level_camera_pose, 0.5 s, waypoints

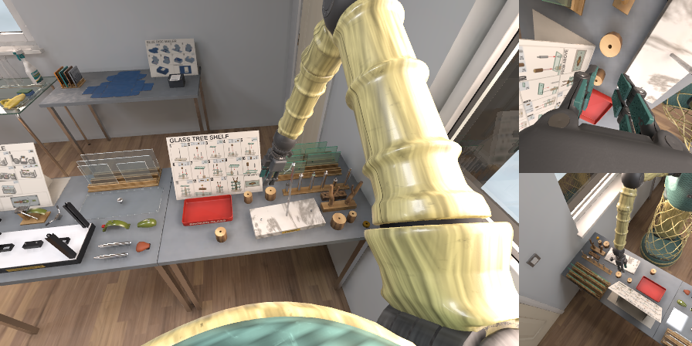R 34 734 709, -26 96 8, 29 15 -95, 36. Base. Head -23 45. Camera 894, 0 70 71, 100 0 0
R508684427474596508529515405036 B500500500 E500500

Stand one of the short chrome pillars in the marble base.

R532695442499600501549501413036 E501500
